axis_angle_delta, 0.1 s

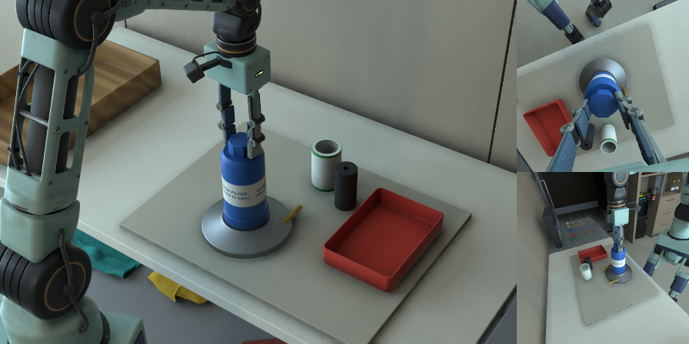R 462 -152 220, -1 1 -100, 45 89 0, 46. Base. Camera -664 -538 1116, 74 23 -63, 27 -96 -4

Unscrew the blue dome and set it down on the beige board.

position: -0.1 0.0 0.2; rotation: 0.09 0.02 1.00 5.5; gripper: 3.7
base: 0.0 0.0 0.0
